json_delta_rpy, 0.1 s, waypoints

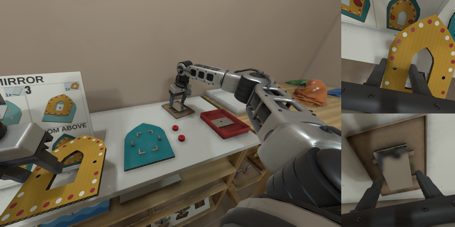R 574 -443 41, 26 -2 -97, 9 100 0, 71. L 384 83 114, 24 -8 -97, -31 -95 0, 46. Base. Head -37 32. Camera 112 -53 341, 68 -51 -53, -60 -80 0

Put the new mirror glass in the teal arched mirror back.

{"right": {"position": {"x": 0.2, "y": 0.2, "z": -13.3}, "rotation": {"roll": -0.4, "pitch": 0.1, "yaw": 0.7}}, "left": {"position": {"x": 0.1, "y": -0.4, "z": 0.0}, "grip": 0.32}, "base": {"forward": 0.6, "left": 0.1, "turn_left": 0.0}, "head": {"pan": 0.7, "tilt": -0.1}}
